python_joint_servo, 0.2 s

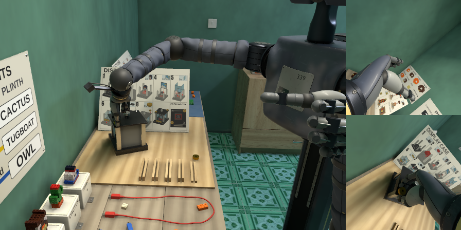R joints 94 40 -104 78 69 -106 135, 590 -361 152, 0 0 -100, -16 -99 0, 22, tips 14 28 124, 24 65 125, 6 65 125, -9 42 56, -22 41 52. L joints 25 19 16 140 0 -65 95, 517 364 481, 95 -28 14, -25 -95 -21, 96, tips 15 12 123, 21 -106 124, 4 -106 125, -13 -107 122, -28 -104 102. Torso joints 694. Base. Camera 792 610 608, -37 -84 -40, -92 40 3
right.servo_j([1.633, 0.697, -1.822, 1.357, 1.210, -1.844, 2.359])
right.gripper.move(0.022)
right.move_thumb(0.014, 0.028, 0.124)
right.move_index(0.024, 0.065, 0.125)
right.move_middle(0.006, 0.065, 0.125)
right.move_ring(-0.009, 0.042, 0.056)
right.move_little(-0.022, 0.041, 0.052)
left.servo_j([0.430, 0.335, 0.282, 2.438, -0.008, -1.131, 1.662])
left.gripper.move(0.096)
left.move_thumb(0.015, 0.012, 0.123)
left.move_index(0.021, -0.106, 0.124)
left.move_middle(0.004, -0.106, 0.125)
left.move_ring(-0.013, -0.107, 0.122)
left.move_little(-0.028, -0.104, 0.102)
torso.move(0.694)
base.move(0.000, 0.000, 0.000)

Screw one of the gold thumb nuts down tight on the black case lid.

right.servo_j([1.672, 0.797, -1.861, 1.540, 1.096, -1.699, 2.132])
right.gripper.move(0.029)
right.move_thumb(0.014, 0.024, 0.124)
right.move_index(0.024, 0.068, 0.125)
right.move_middle(0.006, 0.068, 0.125)
right.move_little(-0.021, 0.041, 0.052)
left.servo_j([0.437, 0.337, 0.279, 2.439, -0.008, -1.138, 1.662])
torso.move(0.692)
